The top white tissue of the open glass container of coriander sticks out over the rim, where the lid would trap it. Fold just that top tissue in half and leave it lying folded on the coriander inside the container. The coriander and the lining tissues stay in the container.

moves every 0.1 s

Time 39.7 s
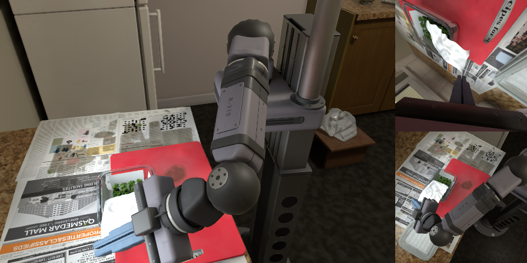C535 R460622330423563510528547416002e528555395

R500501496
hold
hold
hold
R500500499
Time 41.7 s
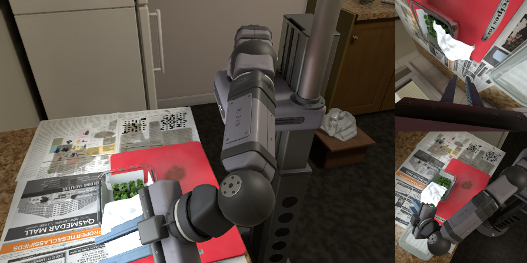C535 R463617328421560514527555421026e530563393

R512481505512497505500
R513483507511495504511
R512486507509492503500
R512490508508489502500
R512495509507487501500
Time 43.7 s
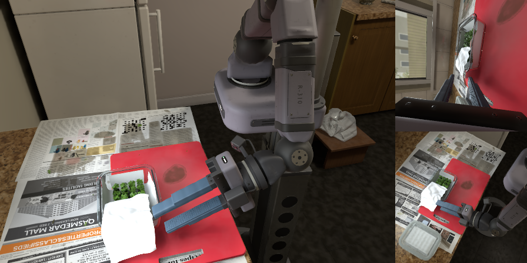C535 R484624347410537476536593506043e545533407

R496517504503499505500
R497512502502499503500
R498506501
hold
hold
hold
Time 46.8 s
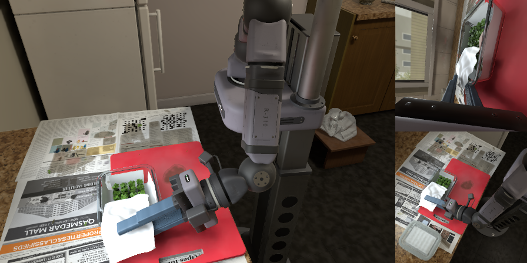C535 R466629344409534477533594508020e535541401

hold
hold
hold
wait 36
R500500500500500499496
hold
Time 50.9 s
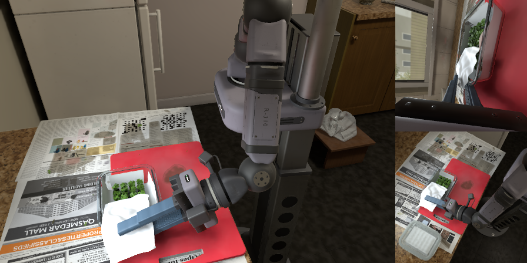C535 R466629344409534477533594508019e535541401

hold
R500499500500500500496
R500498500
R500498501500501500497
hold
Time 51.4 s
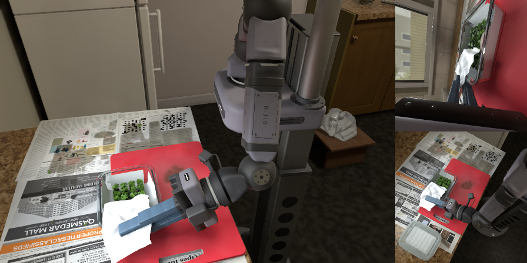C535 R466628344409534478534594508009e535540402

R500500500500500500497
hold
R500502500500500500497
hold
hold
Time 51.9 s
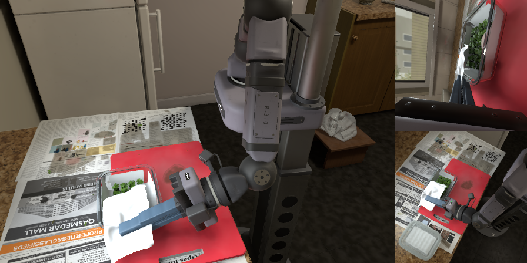C535 R466628344408533478533594507002e535540401

hold
hold
R500503500501500499506
hold
hold
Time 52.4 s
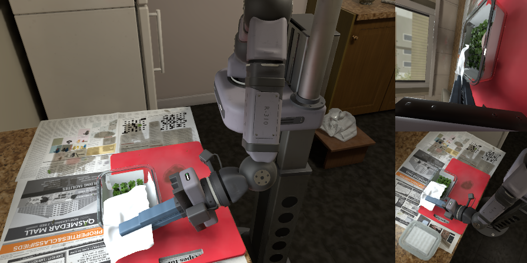C535 R466628344408533478532594508002e535540401

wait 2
R500500499501499499500
R500495499502499499500
R501488503504498500500
R502483509505498502500
R501487518501499502500
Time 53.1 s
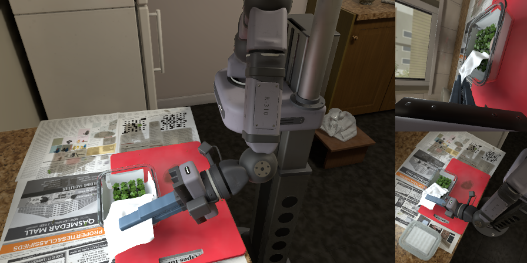C535 R466623346409534477532594513002e536536404

R497494524495501500500
R494502524490503498500
R493506520486504496500
R495507512484505496500
R497506505483506496500
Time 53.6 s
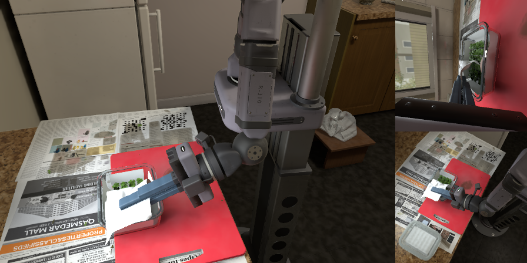C535 R464624356409533475536593493002e534532408

R499506500484506496500
R501505497486506496500
R502503496490504497500
R501501497493502498500
hold
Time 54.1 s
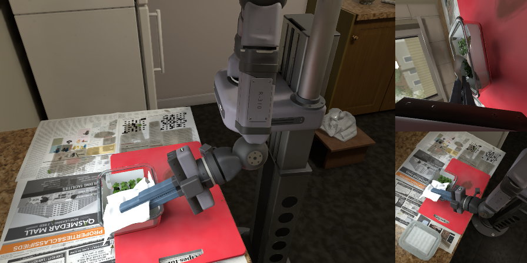C535 R464626355409533475540587470002e534534406

R500500500499501500500
hold
hold
R500500499495502499500
R500499498488504497500
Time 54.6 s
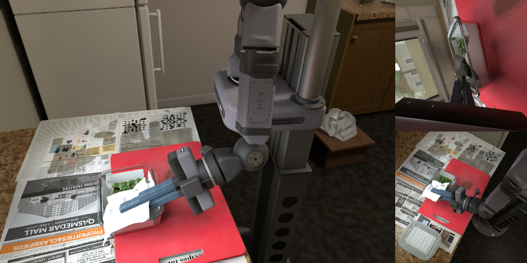C535 R464626355409533476540585466002e534534406

R501498496481506495500
R501497496476509494500
R501497497472510493500
R501497497471510493500
R502497497471510493500
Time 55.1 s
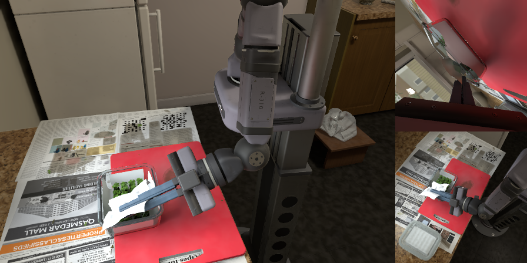C535 R465625353409532475540556427002e534534406

R502497498473510493500
R501498498476509494500
R500499499479508494500
R500499500485506496500
R500499501491503498500
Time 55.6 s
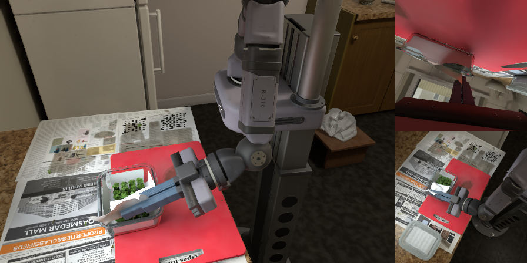C535 R465624353409532476531517406002e535534406

R500500501496501499500
hold
R500500500
hold
R500500500499501500500
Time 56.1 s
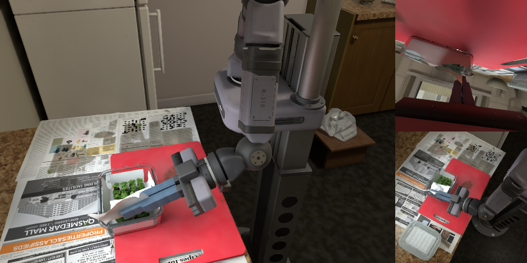C535 R465623353409532476530514406002e535534406

R499500501493503498500
R499500502487505496500
R498501503479507495500
R498502504473509493500
R498503505471510492500
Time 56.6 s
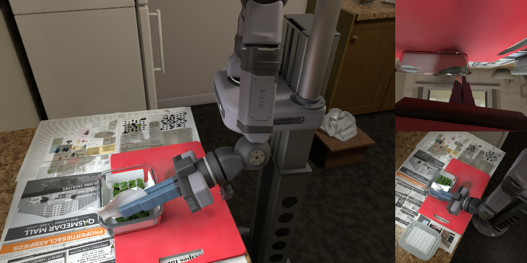C535 R465624354409532475520483403002e534533407

R498502505471511492500
R498503505471511492500
R498504504471511493500
R498504504471511493500
R499502503471511492500
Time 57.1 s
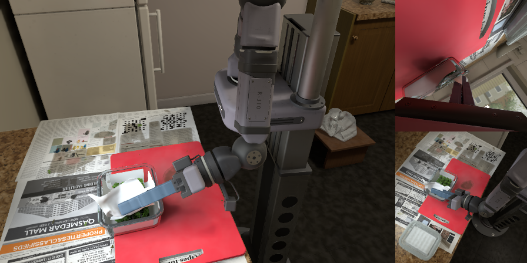C535 R464626356408532476497434425002e533534406

R499502503470511492500
R499502504470511492500
R499502503471511492500
R500502503471511492500
R501502503471510493500
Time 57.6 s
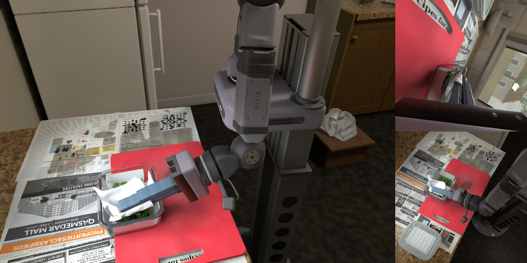C535 R463627358409533476474407473002e533534406

R501502502471510493500
R501502501476509494500
R500502501483506495500
R500501500491503497500
hold
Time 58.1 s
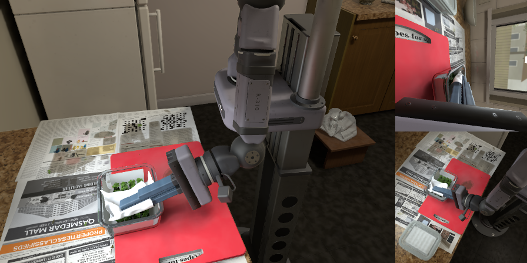C535 R463628359409533476464408512002e533534406

R500500500
hold
hold
R500500500500502500500
R500500501500504500500
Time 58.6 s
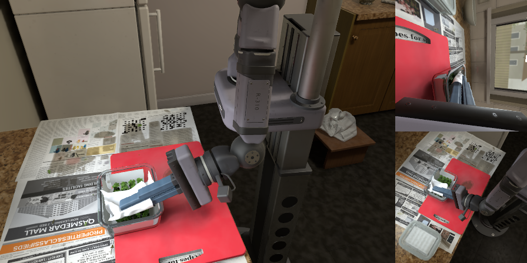C535 R463628359408533477464408513002e533535406

R500500501499506500500
R500500501498508500500
R500500501499507500500
R500500500499506500500
hold
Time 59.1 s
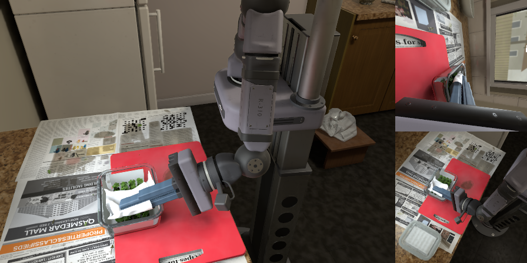C535 R463627359406533487465408519002e534537404

hold
hold
R499500501
R498500501499500500500
R497500501
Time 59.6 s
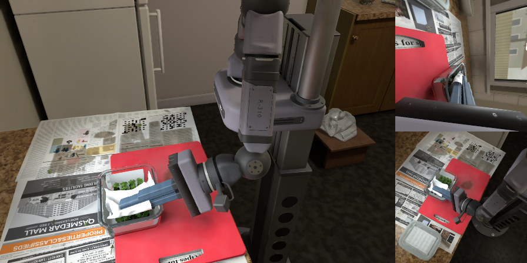C535 R463628359406533488466408520002e534537404

R497500501501500500510
R498497501506498501500
R499495500509497501500
R499498500507497501500
R500499500503499500500
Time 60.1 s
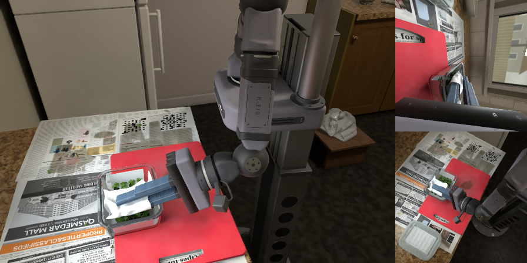C535 R462626360406532488466406511012e534536405

R502499501
R506497501501500500500
R511495501501499500500
R516493502502499499500
R520493503
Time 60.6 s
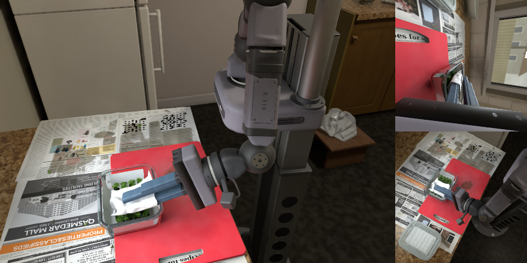C535 R466624360407533488465406508012e536534406

R523493503503500499500
R524493503504499498500
R523493503504499497500
R520491503504498494500
R516488502505497491500
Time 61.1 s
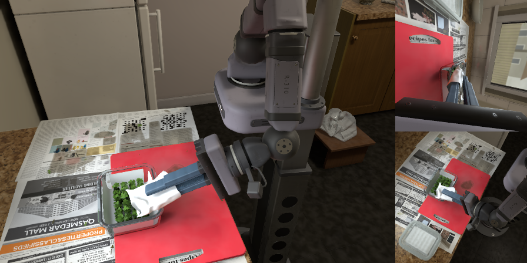C535 R479620362409539488460408501012e543528411

R509486501506496487500
R503486501507495485500
R496489500505496484500
R493493499503497486500
R493496499502497490500
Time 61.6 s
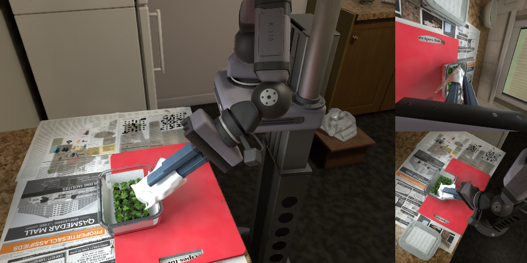C535 R479614362423562486439422489012e539516426

R495498499501498494500
R498499500500499497500
R499500500500500499500
hold
hold
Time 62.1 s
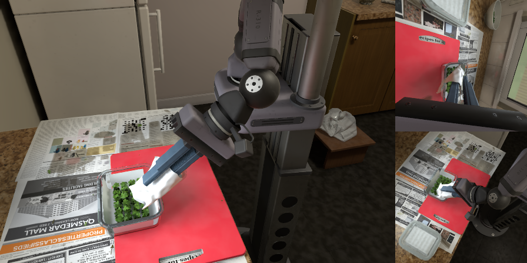C535 R478613362427567485434426487012e537515429

hold
R500500500500500500497
hold
R500500500500500500497
hold
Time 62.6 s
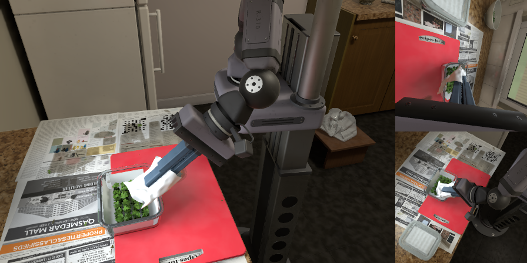C535 R478613362427567485434426487002e537515429

R500500500500500500497
hold
hold
R500500500500500500506
hold
R498500501500501501500
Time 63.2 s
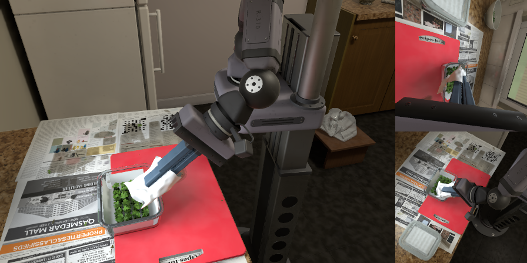C535 R478613362427567485434426487002e537515429

R494499502500502503500
R489499503500503505500
R485499505501504506500
R483500506501505508500
R482502506502506510500
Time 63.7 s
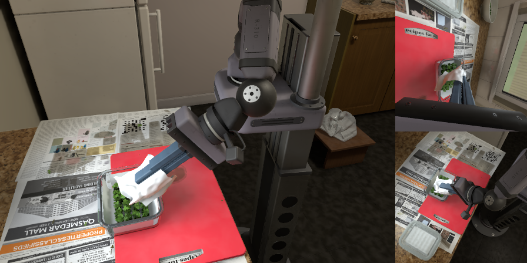C535 R472613364421560491441420490002e536517425

R483504506503505510500
R483507507504504510500
R485508507504503510500
R487509505504503509500
R491507503503502506500
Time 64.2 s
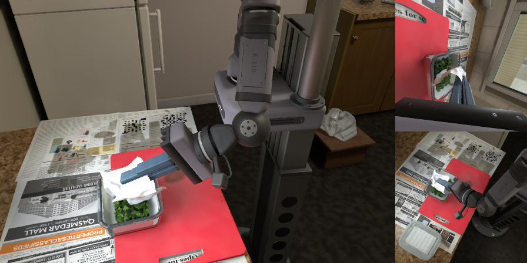C535 R464617367411545501455411489002e534525414

R495504502502501504500
R498502502
hold
hold
hold
R500499500502500500500
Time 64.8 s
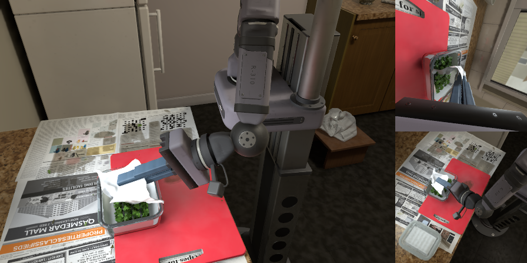C535 R462618368409542502458410487002e534528412

R499497501504499501500
R498496501507498502500
R496495501509497503500
R496494502511496504500
R495495503513495505500
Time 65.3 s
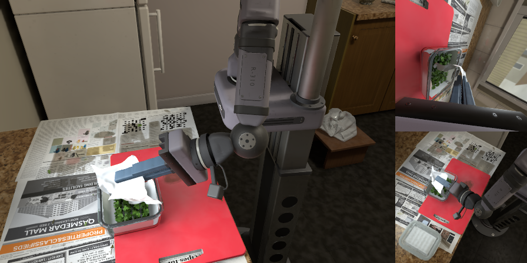C535 R461616369408538504462411473002e534528411

R495497504515495506500
R495498505516496507500
R496501504516497507500
R497503503515497506500
R498507502510498505500
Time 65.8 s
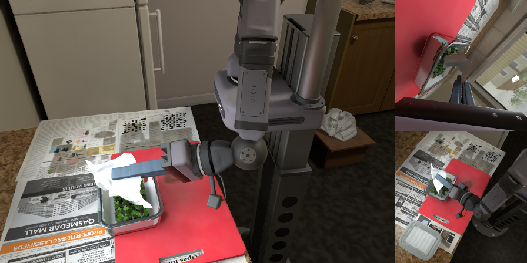C535 R458616371404526506475419447002e533533407

R499509500504500504500
R501511497497502502500
R502512495492503500500
R503511494489504499500
R504509493487504498500
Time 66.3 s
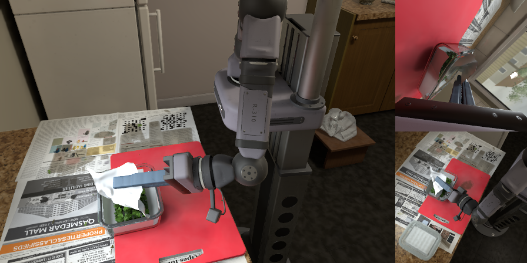C535 R459621369403523509476415453002e533540402

R504507493486504498500
R504506494486504498500
R504505494486505499500
R504504494486505499500
R504503493485505500500
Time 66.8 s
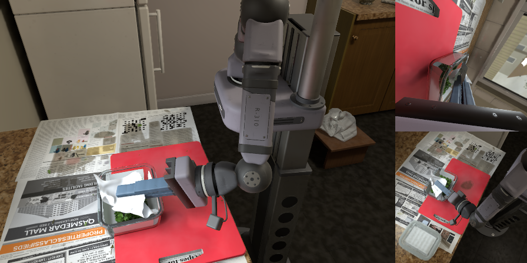C535 R461625366405528510470407478002e534541401

R504503493485505500500
R504503493486505500500
R504503492487504501500
R503503493487504501500
R503503494488504501500
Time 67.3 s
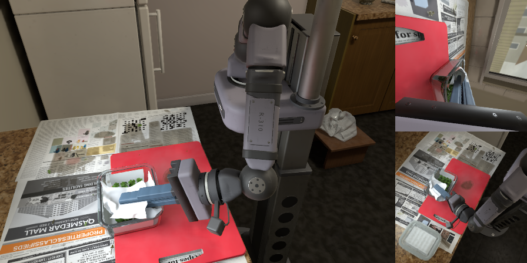C535 R463626362405530511471405506002e535544400

R502501495491503500500
R502501497495502500500
R501501499498501500500
hold
hold
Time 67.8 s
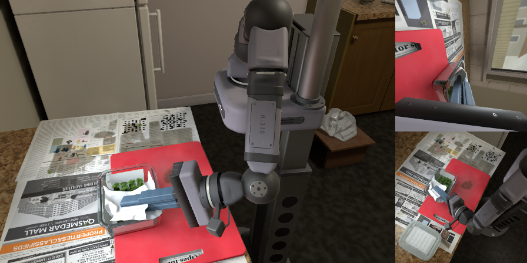C535 R464627361405531511471405515002e536545399

R500496500
R500492500501499500500
R500487499503496501500
R500483498504494501500
R502483494504491501500
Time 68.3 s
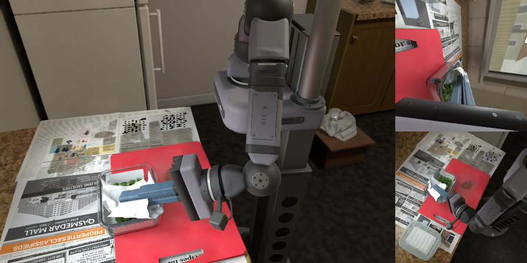C535 R464622360405530507471405510002e536540401

R503485489503488501500
R504490484502484502500
R504494480502483502500
R505499478501483501500
R506501478500483501500
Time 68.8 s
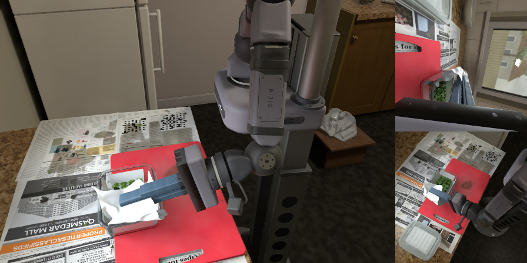C535 R466617351405527482473404498002e537534406

R506502480499485502500
R505503482499487502500
R504504486500490501500
R503502491500494500500
R501501496500497500500
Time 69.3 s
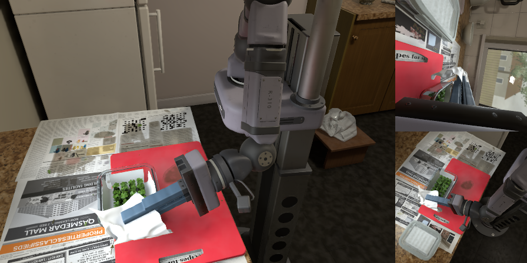C535 R469618343411525462476403494002e536534406

R500500499
hold
hold
hold
hold
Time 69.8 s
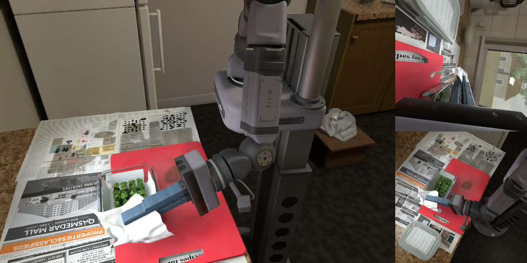C535 R469618343411524462476403494002e536534406

hold
R500501500498501500500
R500502501497501499500
R501504502494502498500
R501505503491504496500
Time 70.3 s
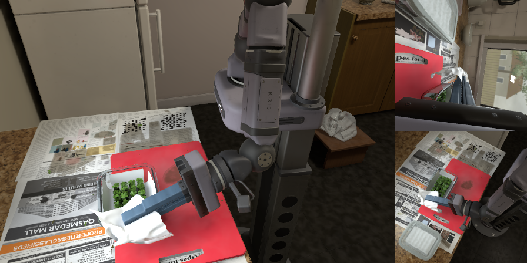C535 R469619343411524462475403499002e536535406

R501507503490504496500
R501508503489504496500
R501507503489504496500
R501506503490504496500
R501504502493503497500
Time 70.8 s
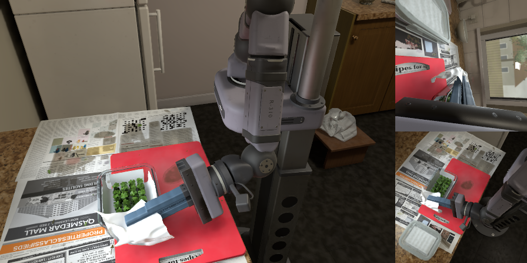C535 R469623345410524464468407520002e536537404

R501503501496502498500
hold
hold
hold
R499496500498501499500
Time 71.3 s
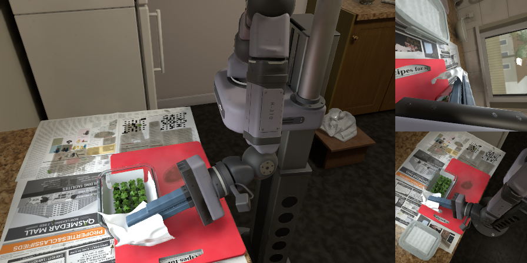C535 R470623345410524465467409524002e537538403

R499491500495501498500
R499484502491502497500
R498480504488503495500
R496481507485504494500
R494486512484505494500
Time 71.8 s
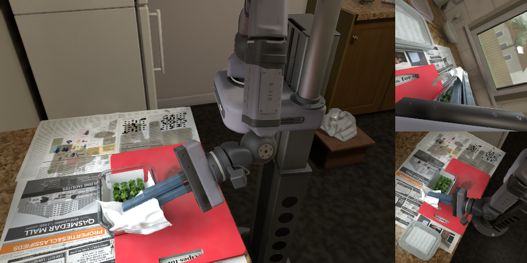C535 R468615347410524464461419544002e536531408

R493492518484505494500
R492496523484504494500
R491499527486504494500
R491502529488504495500
R491505530490503496500
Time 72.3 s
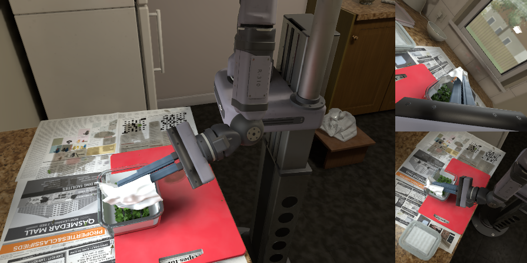C535 R464614361410524465457438566002e533526414

R491508530492502497500
R492510527494502498500
R494513522496502499500
R496512515498501499500
R497508509
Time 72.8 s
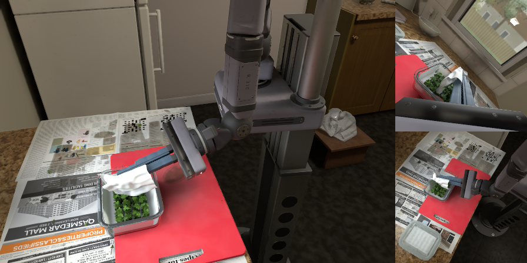C535 R460619372410524464457445571002e529527413

R499504504
hold
R500500500
hold
hold
hold
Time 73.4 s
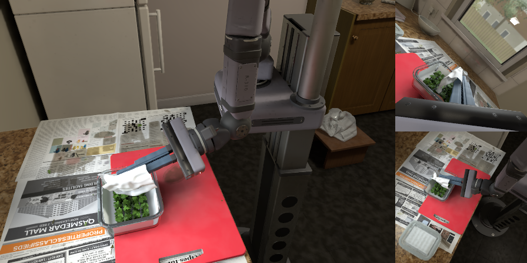C535 R460620373410524465457445571002e528528413

hold
R501500498500501500500
R501500497499502500500
R502500494499505500500
R502500491499507500500
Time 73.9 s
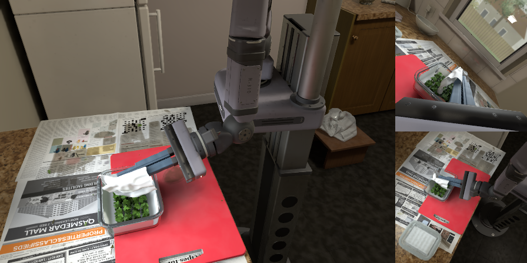C535 R461620371408524469461445574002e530529412

R503502489498510499500
R504505489497511499500
R504508491496511499500
R502508496497509500500
R499506504498506500500
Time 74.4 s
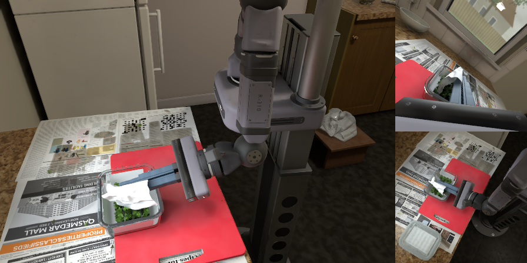C535 R462623367404524485474450583002e534535406

R497504510
R497503512500501500500
R497502510500501500500
R498501507500502500500
R499500504
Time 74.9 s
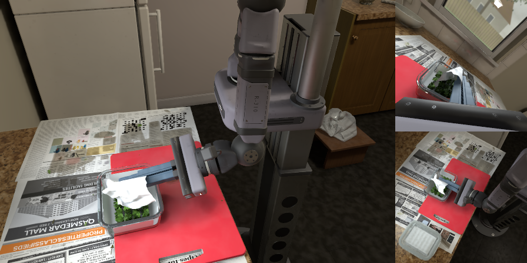C535 R461624372404524488477450584002e533535406

R499500502
hold
hold
hold
R501500500500500500524
hold
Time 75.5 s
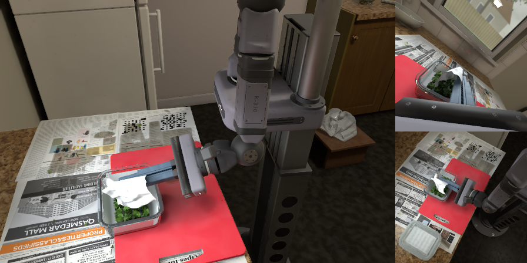C535 R461624372404524488477450583002e533535406

hold
hold
hold
hold
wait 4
R500500500500499500500
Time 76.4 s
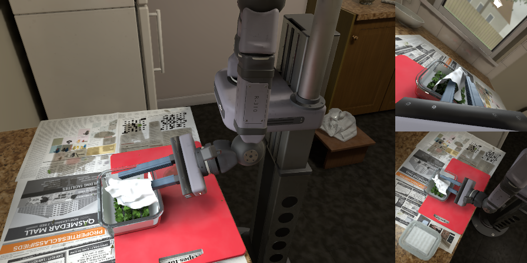C535 R461624372404524488477450583026e533535406

R499500500501497501500
R499499500502494502500
R499498499502492503500
R499497498502491504500
R499498498503491504500
